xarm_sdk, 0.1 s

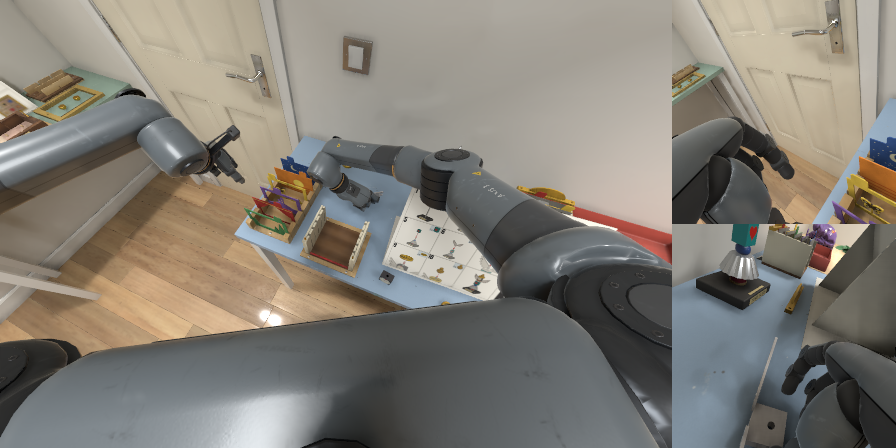R 561 -149 20, 25 -16 -95, -54 -84 0, 30, tips 17 14 109, 27 78 110, 6 44 75, -13 40 67. L 547 209 231, 11 -26 -96, -85 -52 4, 26, tips 17 -17 123, 26 -75 125, 6 -43 75, -13 -40 66. Base. Head -7 61. Camera 115 -8 681, 48 -6 -88, -12 -99 0
right.set_servo_cartesian([561.3, -148.6, 19.9, -179.8, -17.3, -33.1])
right.set_gripper_position(267)
right.move_thumb(17.5, 14.3, 108.7)
right.move_index(26.8, 78.2, 109.6)
right.move_middle(5.6, 43.7, 75.0)
right.move_ring(-13.1, 40.3, 66.7)
left.set_servo_cartesian([547.0, 209.2, 231.0, 177.6, -16.2, -58.1])
left.set_gripper_position(227)
left.move_thumb(16.6, -17.2, 123.5)
left.move_index(26.1, -75.2, 125.0)
left.move_middle(5.6, -43.4, 74.6)
left.move_ring(-13.1, -40.3, 66.4)
base.move(0.0, 0.0, 0.0)
head.move(-6.7, 61.2)

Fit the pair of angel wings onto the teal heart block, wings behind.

right.set_servo_cartesian([566.3, -150.2, 6.4, -179.5, -17.7, -33.1])
right.set_gripper_position(269)
right.move_thumb(17.1, 14.1, 108.8)
right.move_index(26.6, 78.4, 109.7)
right.move_middle(5.6, 43.7, 75.1)
right.move_ring(-13.2, 40.3, 66.8)
left.set_servo_cartesian([546.8, 209.2, 231.1, 177.6, -16.2, -58.1])
left.move_thumb(16.5, -17.3, 123.5)
left.move_index(26.2, -75.2, 125.0)
left.move_middle(5.6, -44.3, 73.9)
left.move_ring(-13.3, -40.6, 66.1)
base.move(-0.1, 0.0, 0.0)
